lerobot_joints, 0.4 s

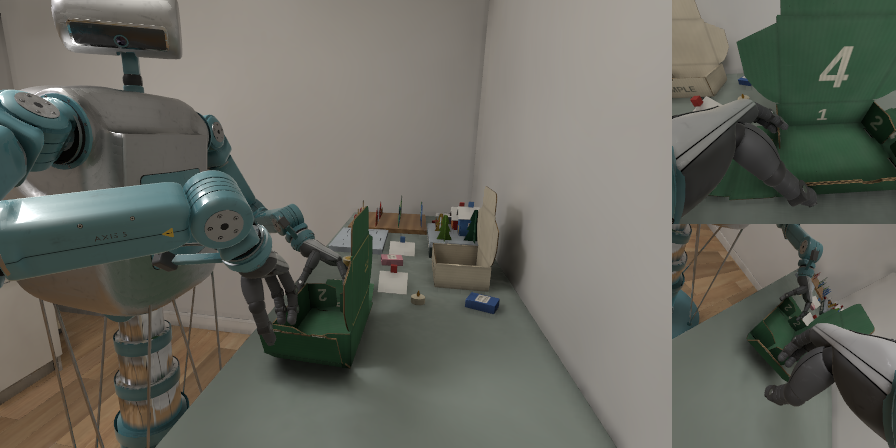R joints 53 62 -54 109 95 -63 -57, 438 -229 140, 20 0 -98, 2 100 0, 43, tips 15 18 124, 21 76 125, 4 76 125. L joints 13 34 -39 121 12 -57 82, 435 91 58, 13 -62 -77, -97 -26 4, 96, tips 15 16 121, 24 -92 126, 1 -103 125. Torso joints 368. Base. Camera 627 -704 412, -20 95 -23, 98 21 1
{"right_j1.pos": 53.5, "right_j2.pos": 61.6, "right_j3.pos": -54.1, "right_j4.pos": 108.8, "right_j5.pos": 95.3, "right_j6.pos": -62.6, "right_j7.pos": -57.2, "right_grip.pos": 45, "right_thumb_x.pos": 14.7, "right_thumb_y.pos": 17.8, "right_thumb_z.pos": 124.1, "right_index_x.pos": 21.0, "right_index_y.pos": 75.9, "right_index_z.pos": 125.2, "right_middle_x.pos": 4.0, "right_middle_y.pos": 76.2, "right_middle_z.pos": 125.5, "left_j1.pos": 13.5, "left_j2.pos": 33.9, "left_j3.pos": -38.8, "left_j4.pos": 120.8, "left_j5.pos": 12.2, "left_j6.pos": -56.9, "left_j7.pos": 81.7, "left_grip.pos": 100, "left_thumb_x.pos": 15.4, "left_thumb_y.pos": 16.2, "left_thumb_z.pos": 120.7, "left_index_x.pos": 23.5, "left_index_y.pos": -92.0, "left_index_z.pos": 126.4, "left_middle_x.pos": 1.5, "left_middle_y.pos": -103.1, "left_middle_z.pos": 124.6, "t1.pos": 367.8, "forward.pos": 0.0, "left.pos": 0.0, "turn_left.pos": 0.0}

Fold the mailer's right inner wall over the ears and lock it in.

{"right_j1.pos": 50.0, "right_j2.pos": 58.9, "right_j3.pos": -56.0, "right_j4.pos": 107.3, "right_j5.pos": 90.5, "right_j6.pos": -58.8, "right_j7.pos": -57.9, "right_grip.pos": 45, "right_thumb_x.pos": 14.8, "right_thumb_y.pos": 17.5, "right_thumb_z.pos": 124.2, "right_index_x.pos": 21.0, "right_index_y.pos": 75.2, "right_index_z.pos": 125.1, "right_middle_x.pos": 4.1, "right_middle_y.pos": 75.8, "right_middle_z.pos": 124.9, "left_j1.pos": 13.8, "left_j2.pos": 34.0, "left_j3.pos": -38.8, "left_j4.pos": 120.1, "left_j5.pos": 13.4, "left_j6.pos": -56.6, "left_j7.pos": 81.5, "left_grip.pos": 100, "left_thumb_x.pos": 15.6, "left_thumb_y.pos": 15.6, "left_thumb_z.pos": 120.9, "left_index_x.pos": 21.2, "left_index_y.pos": -96.4, "left_index_z.pos": 125.6, "left_middle_x.pos": 3.8, "left_middle_y.pos": -96.5, "left_middle_z.pos": 125.4, "t1.pos": 367.7, "forward.pos": 0.0, "left.pos": 0.0, "turn_left.pos": 0.0}
